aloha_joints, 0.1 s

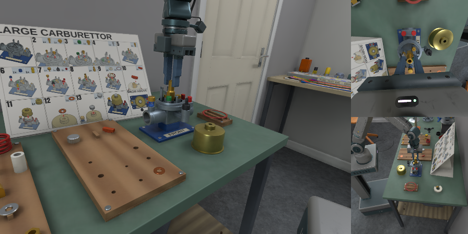R joints 5 30 -31 94 17 61 65, 529 -240 131, 0 0 -100, -97 26 0, 21. Torso joints 484. Camera 236 237 243, 46 -81 -36, -85 -52 7
[0.087, 0.520, -0.535, 1.633, 0.292, 1.067, 1.131, 0.20, 0.484]

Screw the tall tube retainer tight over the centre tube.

[0.172, 0.498, -0.415, 1.635, 0.224, 1.053, 0.668, 0.20, 0.484]
